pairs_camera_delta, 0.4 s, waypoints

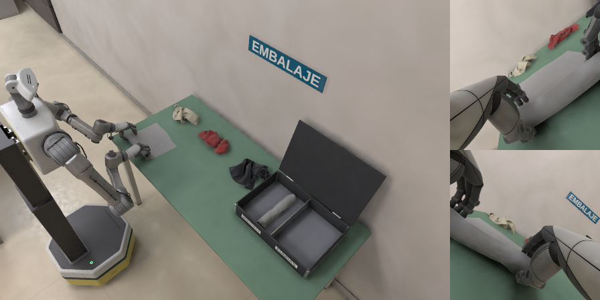R -506 18 2076, 43 27 86, 64 -76 -9, 30, tips 14 26 135, 25 71 136, 6 73 137, -11 63 132. L -626 -93 2179, 18 52 83, -75 63 -23, 54, tips 13 -16 134, 25 -86 135, 6 -86 135, -12 -86 132. Base. Camera 1603, 2 -67 -75

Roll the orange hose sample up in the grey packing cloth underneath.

R: position x=+0 y=+0 z=+0 grip=-15 thumb thumb_x=+3 thumb_y=+26 thumb_z=-8 index index_x=-2 index_y=-15 index_z=-5 middle middle_x=+0 middle_y=-10 middle_z=-3 ring ring_x=+0 ring_y=+0 ring_z=+0 | L: position x=+0 y=+0 z=-1 rotation rx=+3.5 ry=+3.0 rz=-2.1 grip=-10 thumb thumb_x=+0 thumb_y=-6 thumb_z=+0 index index_x=+0 index_y=+5 index_z=+0 middle middle_x=+0 middle_y=+4 middle_z=+0 ring ring_x=+0 ring_y=+8 ring_z=+0 | base forward=+0 left=+0 turn_left=+0.0
